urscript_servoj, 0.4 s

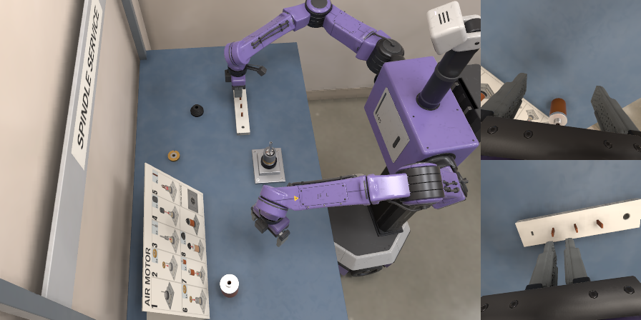R joints 99 57 79 86 -51 -105 68, 557 -342 84, 0 0 -100, 10 99 0, 16. L joints 146 13 14 81 3 -80 66, 570 246 195, 1 0 -100, -52 85 0, 94. Torso joints 720. Base. Camera 722 618 1354, -8 -46 -88, -98 18 0
servoj([1.7272, 1.0013, 1.3794, 1.5054, -0.8969, -1.8400, 1.1792]) # right
rq_move(212) # right
servoj([2.5433, 0.2240, 0.2388, 1.4221, 0.0506, -1.3912, 1.1588]) # left
rq_move(0) # left
set_torso([0.720])
set_base([0.000, 0.000, 0.0000])

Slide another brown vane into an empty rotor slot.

servoj([1.6934, 1.0180, 1.3636, 1.4945, -0.9453, -1.7795, 1.1242]) # right
servoj([2.5429, 0.2230, 0.2389, 1.4222, 0.0505, -1.3912, 1.1594]) # left
set_base([0.000, 0.000, -0.0001])
